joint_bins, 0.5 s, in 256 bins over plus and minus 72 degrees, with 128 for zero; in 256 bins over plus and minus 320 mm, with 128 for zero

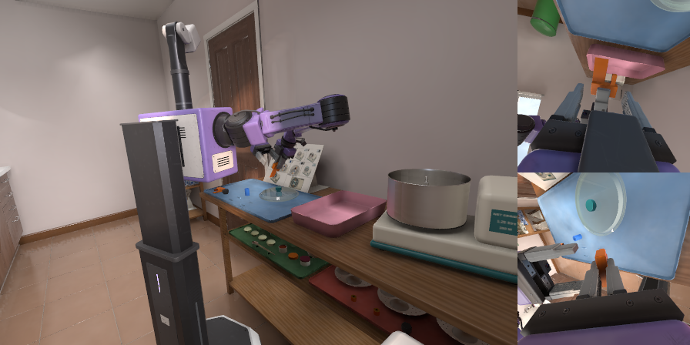R joints 121 75 52 129 91 55 50, 433 -170 222, 19 53 -83, -28 -78 -56, 15. L joints 92 21 79 88 -22 -56 125, 450 -121 238, -30 -75 -59, 93 -37 0, 72. Torso joints 804. Base. Camera -638 -767 463, 81 54 -22, 54 -84 -7

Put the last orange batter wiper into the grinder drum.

143 166 136 127 108 191 80 0 131 131 121 113 137 83 113 196 126 128 128 128
